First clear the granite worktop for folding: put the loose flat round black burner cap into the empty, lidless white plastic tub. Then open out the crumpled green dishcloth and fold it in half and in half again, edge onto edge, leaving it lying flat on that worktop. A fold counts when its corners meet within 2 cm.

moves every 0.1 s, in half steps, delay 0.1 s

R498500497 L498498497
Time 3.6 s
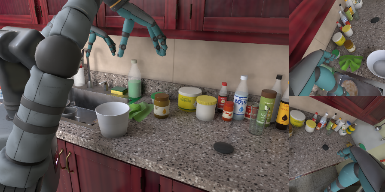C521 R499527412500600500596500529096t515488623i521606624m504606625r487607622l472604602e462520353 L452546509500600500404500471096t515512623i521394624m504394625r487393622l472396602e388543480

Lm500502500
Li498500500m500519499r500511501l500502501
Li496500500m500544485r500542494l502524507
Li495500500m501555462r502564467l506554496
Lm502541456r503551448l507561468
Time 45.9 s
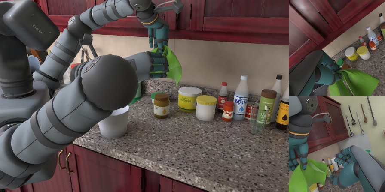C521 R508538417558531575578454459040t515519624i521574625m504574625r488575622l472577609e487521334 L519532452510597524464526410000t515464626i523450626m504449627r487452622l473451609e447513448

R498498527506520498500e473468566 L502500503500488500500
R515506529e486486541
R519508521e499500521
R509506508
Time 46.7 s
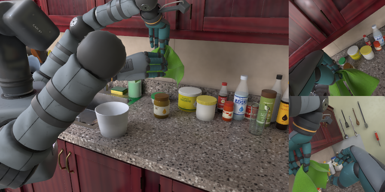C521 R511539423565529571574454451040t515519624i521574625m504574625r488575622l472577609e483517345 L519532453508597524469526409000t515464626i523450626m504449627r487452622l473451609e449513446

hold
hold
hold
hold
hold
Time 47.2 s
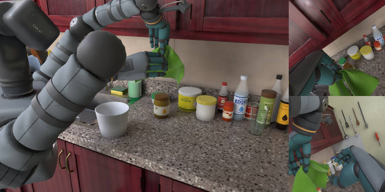C521 R511539423565529571574454451040t515519624i521574625m504574625r488575622l472577609e483517344 L520532453508597524469526409000t515464626i523450626m504449627r487452622l473451609e449513446

hold
hold
hold
hold
hold
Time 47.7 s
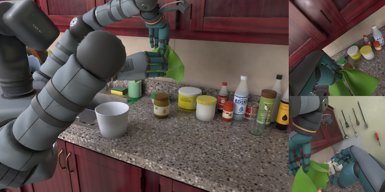C521 R511539423565529571574454451040t515519624i521574625m504574625r488575622l472577609e483517344 L520532453508597524469526409000t515464626i523450626m504449627r487452622l473451609e449513446

hold
hold
R507504512
R520508525t500502500i500499500m500499500r500498500l500499500
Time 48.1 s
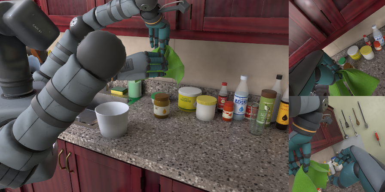C521 R511539424564529571574454451040t515519624i521574625m504574625r488575622l472577609e483517345 L519532453508597524469526409000t515464626i523450626m504449627r487452622l473451609e449513446

R526510533t500505500i500497500
R526510533502500499500t500502500i500498500m500498500r500498500l500498500
R525508529t500503500i500498500r500497500l500497500
R520508522t501514497i500492499m500495499
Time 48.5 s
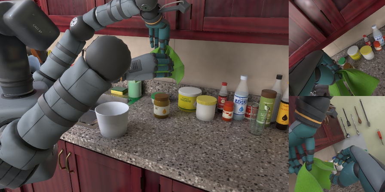C521 R518542432565528571574454451035t515522624i521572625m504572625r488573622l472575609e485520351 L520532453508597524469526409000t515464626i523450626m504449627r487452622l473451609e449513446

R510506513t500502500i500498500m500499500
Rt501511498i500494499m500496499
Rt499493502i500503501m500500501
hold
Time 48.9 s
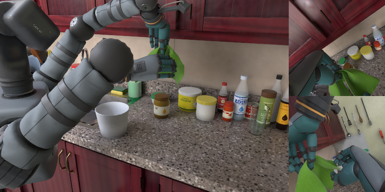C521 R519543434565528571574454451025t515529624i521568625m504569625r488571622l472573609e486521353 L519532453508597524469526409000t515464626i523450626m504449627r487452622l473451609e449513446

R498498497
Rt500497500
R498498497
R499498496
hold
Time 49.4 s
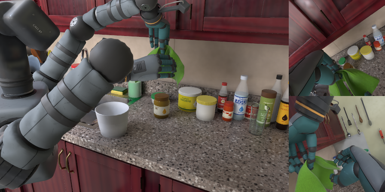C521 R519542433565528571574454451032t515523624i521570626m504570626r488571622l472573609e486521352 L519532453508597524469526409000t515464626i523450626m504449627r487452622l473451609e449513446

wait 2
Rt500505500i500493500m500494500r500495500l500495500
hold
Rt500505500i500493499m500494499r500495500l501495500
Rt500504500i500493499m500494499r500495500l501494500
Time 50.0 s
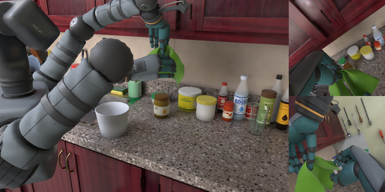C521 R519542433565528571574454451022t515527624i521564626m504565626r488567622l472569609e486521352 L520532453508597524469526409000t515464626i523450626m504449627r487452622l473451609e449513446

Rt500504500i500494500m500494500r500495500l500494500
Rt500504500r500495500l500495500
Rt500504500i500495500m500495500r500495500l500494500
Rt500504500i500494500m500495500r500495500l500494500
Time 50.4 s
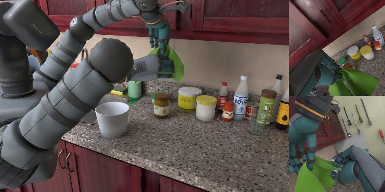C521 R519542433565528571574454451011t515532624i521558626m504559626r488561622l472562609e486521352 L520532453508597524469526409000t515464626i523450626m504449627r487452622l473451609e449513446

Rt500505500i500494500m500495500r500495500l500494500
Rt500505500i500494500m500495500r500495500l500494500
Rt500505500i500494499m500495500r500495500l500494500
Rt500505500i500495499m500494500r500495500l500494500
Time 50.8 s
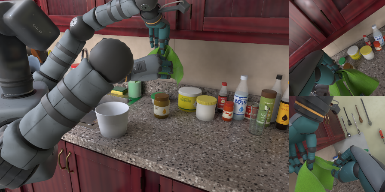C521 R519542433565528571574454451001t515537625i521552626m504553626r488555622l472555610e486521352 L520532453508597524469526409000t515464626i523450626m504449627r487452622l473451609e449513446

Rt500507500m500494500r500494500l501495500
Rm500496499r500494500
Rt501509497i500495498
Rt502512496i500494498m500497498
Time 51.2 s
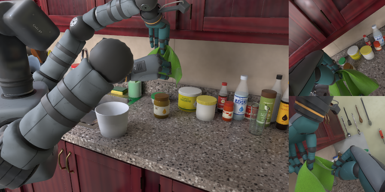C521 R519542433565528571574454451000t514537626i521550625m504549626r488548622l473549610e486521352 L519532453508597524469526409000t515464626i523450626m504449627r487452622l473451609e449513446

hold
hold
hold
hold
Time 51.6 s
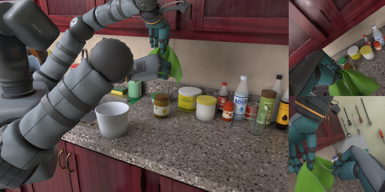C521 R519542433565528571574454451000t514537626i522548625m504548626r488547622l473549610e486521352 L519532453508597524469526409000t515464626i523450626m504449627r487452622l473451609e449513446

hold
hold
hold
hold
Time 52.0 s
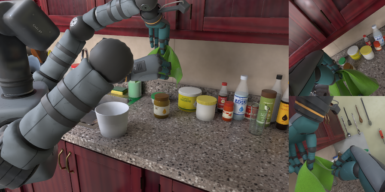C521 R519542433565528571574454451000t514537626i522548625m504548626r488547622l473549610e486521352 L519532453508597524469526409000t515464626i523450626m504449627r487452622l473451609e449513446

hold
hold
hold
hold
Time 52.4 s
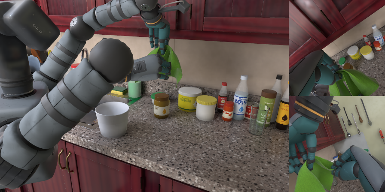C521 R519542433565528571574454451000t514537626i522548625m504548626r488547622l473549610e486521352 L519532453508597524469526409000t515464626i523450626m504449627r487452622l473451609e449513446

hold
hold
hold
hold
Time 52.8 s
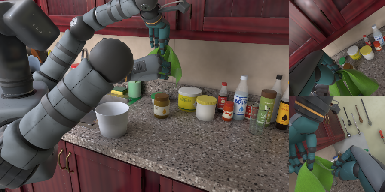C521 R519542433565528571574454451000t514537626i522548625m504548626r488547622l473549610e486521352 L519532453508597524469526409000t515464626i523450626m504449627r487452622l473451609e449513446

hold
Lt501483495i498508497m501505497l499499500
Lt501490497i498501499m500500498r500495500l499495500
Lt501500498i499494499m500492499r500488500l499488500
Lt501504499i499491501m500490500r500490500l500486500
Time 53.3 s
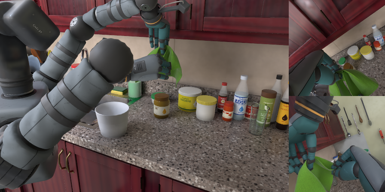C521 R519542433565528571574454451000t514537626i522548625m504548626r488547622l473549610e486521352 L519532453508597524469526409000t514464625i521449626m504447626r487450622l472449609e449513446

Lt501506499i500488500m500491499r500493499l500490500
Li500491499m500495499r500495500l501495500
Lt500502500i500497499m500499499r500496500
Rt502511497
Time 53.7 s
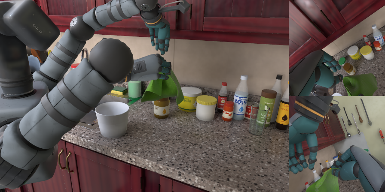C521 R519542433565528571574454451000t514537625i522548625m504548626r488547622l473549610e486521352 L519532453508597524469526409016t515468624i521437625m504438625r487440621l472436609e449513446

Lt500504500i500496500m500496500r500494500l500495500
Lt500507500i500493500m500493500r500492500l500492500
hold
hold
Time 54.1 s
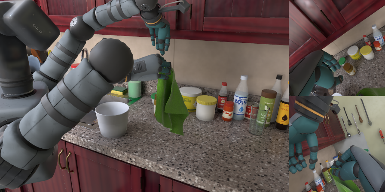C521 R519542433565528571574454451000t513538625i522548625m504548626r488547622l473549610e486521352 L519532453508597524469526409025t515473624i521433625m504433625r487432622l473431609e449513446

hold
hold
R502498496497500500500 L497500500t500501500m500499500r500499500l500499500
R509498493493496501500 L494500505499506498500
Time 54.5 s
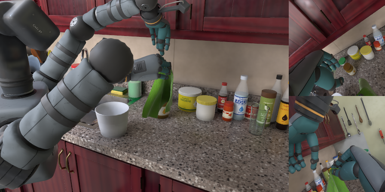C521 R520542433565528571574454451000t513538625i522548625m504548626r488547622l473549610e486521352 L519532453508597524469526409030t515475624i521431625m504431625r487430622l473428609e449513446

R521498484488492501500 L487502510499514498500t500502500i500499500m500498500r500499500l500498500
R531496478482488503500 L484502512498518497500r500499500l500499500
R539496472477484503500 L483504513498520497500t500502500i500498500r500498500l500498500
R545496470474480502500 L484504512499520496500l500499500
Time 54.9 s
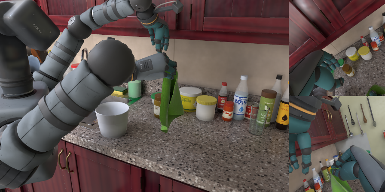C521 R527542429558539572579449464000t513538625i522548625m504548626r488546622l473549610e487521340 L517533456513597521458525413033t515477624i521430625m504429625r487429622l473427609e443513455

R548496468472480504500 L484502512499520496500t500502500i500498500m500499500l500498500
R551494468471482505500 L484502515498520497500r500499500
R549494472470482503500 L484502515498520497500t500502500i500498500m500498500r500499500l500498500
R546494477470480501500 L484504515498520497500l500499500
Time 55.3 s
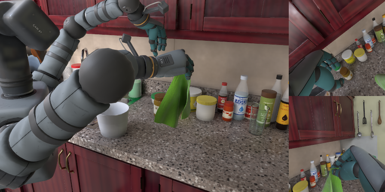C521 R536542424547554569583447485000t513538625i522548625m504548626r488546622l473549610e486522327 L515534459519597518447525419036t515479624i521428625m504428625r487427622l472425609e436515465

R541492481472480499500e488494481 L484506515498520497500m500498500r500498500l500499500
R537488486470482498500 L486510511498520497500i500499500r500499500
R534484491469484496500 L488516507495520494500t500501500r500499500l500499500
R530484497469486496500 L491524502494520492500
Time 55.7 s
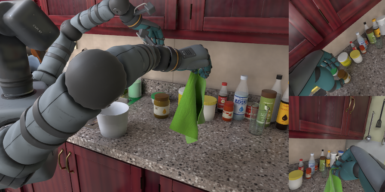C521 R546541420538569562584446509000t513538625i522548625m504549626r488546622l473549610e483520325 L512536461524596513436526428039t515480624i521426625m504426625r487426622l472424609e430519473

R527484499468486495500 L495532496493520491500
R529484498468484495500 L499538488490520487500e479530534
R529484498469484493500 L501542484489518486500
R529486498469484493500 L501544482489518486500
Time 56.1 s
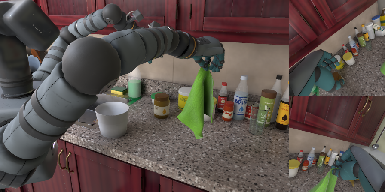C521 R553538419534581548579448531000t513538625i522548625m504549626r488546622l473549610e484518330 L512543460533594503428527437040t515480624i521426625m504426625r487425622l472423609e424526482

R528488496468484495500 L502546480489520486500
R526488498471486495500 L502546480489520486500
R522488498476488496500 L501546482489520486500
R513492497482490496500 L501544482489520486500
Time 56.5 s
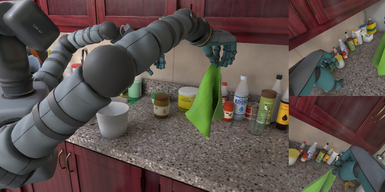C521 R560535419533589531572455552000t513538625i522548625m504549626r488546622l473549610e489523338 L514555455544589488421531447040t515480624i521426625m504426625r487425622l472423609e421536489

R508494497488494497500 L501544482490518487500
L501544482490518487500
R499500496499500498500 L501542482490518487500
L501534484491514489500
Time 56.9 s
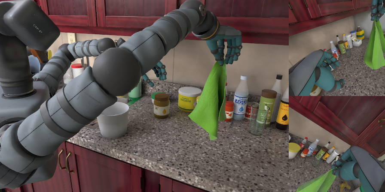C521 R561534419533591527570457557000t513538625i522548625m504549626r488546622l473549610e489523341 L515563452549583476418535455040t515480624i521426625m504426625r487425622l472423609e417546493

L500522490495510494500
L499510493
hold
L498500497500500500500
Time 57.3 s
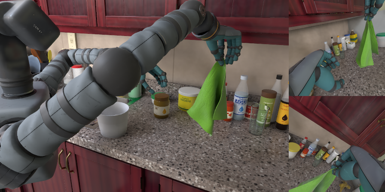C521 R561534419533590527570457557000t513538625i522548625m504549626r488546622l473549610e489523341 L515567450551581470417537458040t515480624i521426625m504426625r487425622l472423609e416548494

hold
hold
hold
hold
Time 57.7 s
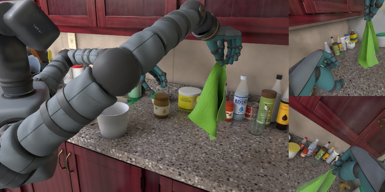C521 R561534419533590527570457557000t513538625i522548625m504549626r488546622l473549610e489523341 L515568450551581470417537458040t515480624i521426625m504426625r487425622l472423609e416549494

R496500495 L499498496
hold
L499498496
hold
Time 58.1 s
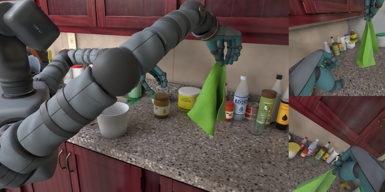C521 R561534418533590527570457557000t513538625i522548625m504549626r488546622l473549610e489523341 L515567450551581470417537458040t515480624i521426625m504426625r487425622l472423609e416548494

hold
hold
hold
hold
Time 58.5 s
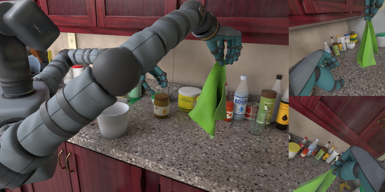C521 R561534418533590527570457557000t513538625i522548625m504549626r488546622l473549610e489523341 L515567450551581470417537458040t515480624i521426625m504426625r487425622l472423609e416548494

hold
hold
hold
hold
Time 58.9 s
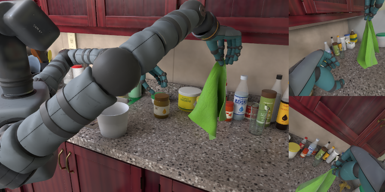C521 R561534418533590527570457557000t513538625i522548625m504549626r488546622l473549610e489523341 L515567450551581470417537458040t515480624i521426625m504426625r487425622l472423609e416548494

hold
hold
hold
hold
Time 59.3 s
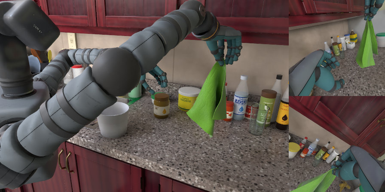C521 R561534419533590527570457557000t513538625i522548625m504549626r488546622l473549610e489523341 L515567450551581470417537458040t515480624i521426625m504426625r487425622l472423609e416548494

hold
hold
hold
hold
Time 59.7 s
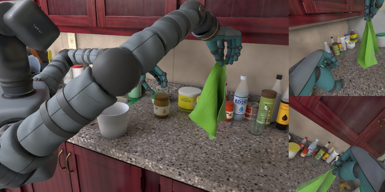C521 R561534419533590527570457557000t513538625i522548625m504549626r488546622l473549610e489523341 L515567450551581470417537458040t515480624i521426625m504426625r487425622l472423609e416548494

hold
hold
hold
hold
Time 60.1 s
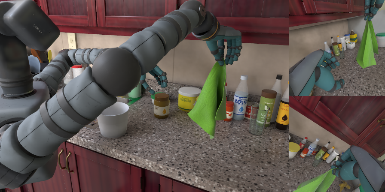C521 R561534419533590527570457557000t513538625i522548625m504549626r488546622l473549610e489523341 L515567450551581470417537458040t515480624i521426625m504426625r487425622l472423609e416548494

hold
L502500496494498499500e503492498
L504504495486498501500
L508506494478496502500
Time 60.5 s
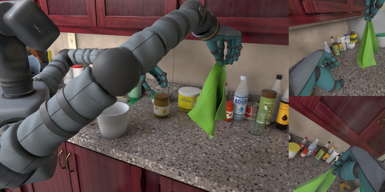C521 R561534418533590527570457557000t513538625i522548625m504549626r488546622l473549610e489523341 L516568449551579468417536457040t515480624i521426625m504426625r487425622l472423609e416548494

L511510494472494504500
L514512495468496505500
L514514495467494503500
R498500497500498500500 L512514493465494504500
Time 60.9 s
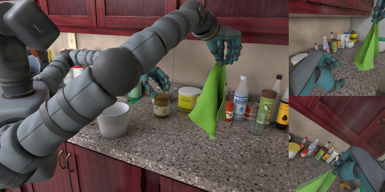C521 R561534418533590527570457557000t513538625i522548625m504549626r488546622l473549610e489523341 L519570448550572453418523447040t515480624i521426625m504426625r487425622l472423609e417550494

L512514493465494504500
R496500495 L514514492465494504500
L514514492465494504500
L514514492465494504500
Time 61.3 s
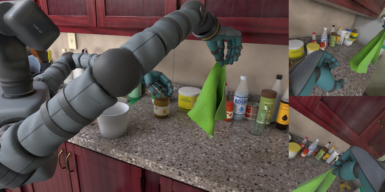C521 R561535419533590527570457557000t513538625i522548625m504549626r488546622l473549610e489524341 L522573447551559437420505440040t515480624i521426625m504426625r487425622l472423609e419553495

L512514493467494503500
L513514490468494505500
L513514490466494506500e516504498
L513516490465494504500e514506499
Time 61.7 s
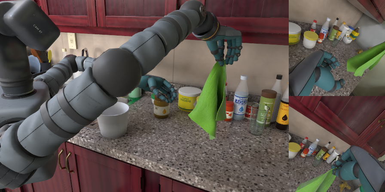C521 R561535418533590527570457557000t513538625i522548625m504549626r488546622l473549610e489524341 L526576445552540425424483438040t515480624i521426625m504426625r487425622l472423609e421555495

L513516490465492504500
L513516490465494504500
L513516490465494504500
L513514490465494504500
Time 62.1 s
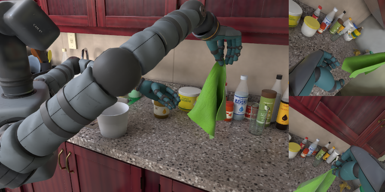C521 R561535418533590527570457557000t513538625i522548625m504549626r488546622l473549610e489523341 L529579443555523420427466441040t515480624i521426625m504426625r487425622l472423609e424558495

L515514486468494505500
L524512469477494503500
L535510450486496501500r500501500l500501500
L537506446493498501500t501495500i500502500m500501500e559532482
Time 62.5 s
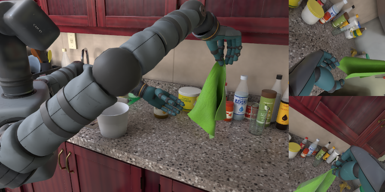C521 R561534419533590527570457557000t513538625i522548625m504549626r488546622l473549610e489523341 L534581439558507419430453446040t515480624i521426625m504426625r487425622l472423609e431564493

Re505510509 L532504450t500498500m500502500r500503500e554536478
L525502458500500500500t500498500i500501500m500501500l500503500e545532480
Re499496506 L518500468t500495499i500503500m500502500e534526481
L508500481t500499500i500501500m500499500l500502500e523514487
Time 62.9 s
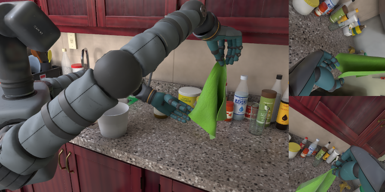C521 R561535418533590527570457557000t513538625i522548625m504549626r488546622l473549610e489524341 L541582429558506419431451447035t515478624i521428625m504427625r487428622l472426609e441571489

Lt500496500i500502500m500501500e509504495
Re506504505 Lt500502500m500501500
Lt500498500i500502500m500501500
Lt500502500i500499500m500501500
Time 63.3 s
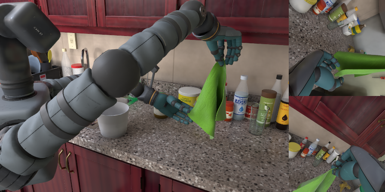C521 R561534418533590527570457557000t513538625i522548625m504549626r488546622l473549610e489523341 L542582427558506419431451447031t515475624i521430625m504428625r487428622l472427609e441571489

Li500499500
hold
hold
hold
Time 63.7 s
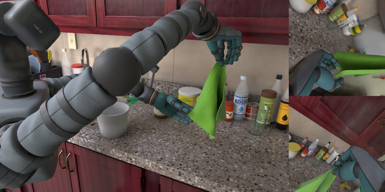C521 R561535418533590527570457557000t513538625i522548625m504549626r488546622l473549610e489523341 L542582427558506419431451447032t515476624i521429625m504429625r487428622l472427609e441571489

hold
hold
hold
hold
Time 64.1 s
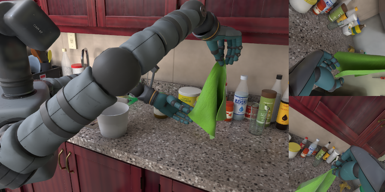C521 R561535418533590527570457557000t513538625i522548625m504549626r488546622l473549610e489523341 L542582427558506419431451447033t515477624i521429625m504429625r487428622l472427609e441571489

hold
hold
hold
hold
hold
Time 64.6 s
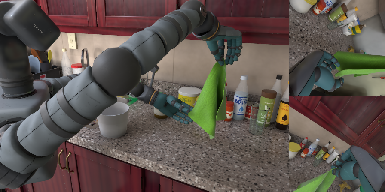C521 R561535418533590527570457557000t513538625i522548625m504549626r488546622l473549610e489523341 L542582427558506419431451447033t515477624i521429625m504429625r487428622l472427609e441571489

Lt500501500r500501500
L499500493t500499500i500501500r500502500l500501500e505514496
L499502488t500495499i500503499m500501500r500503500l500503500
L500504487t500497500i500504500m500504500r500503500
L499502488t500498500i500501500m500501500e509516493
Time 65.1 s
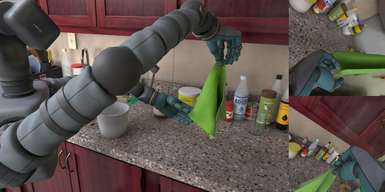C521 R561534418533590527570457557000t513538625i522548625m504549626r488546622l473549610e489523341 L542583426558506419431451447029t515474624i521431625m504429625r487431622l472429609e442573488

Lt500501501m500501501e506512495
L498500497t500500501i499500500m500500501
Lt500495499i500503499m500502499
Lt500499500i500501500m500501499
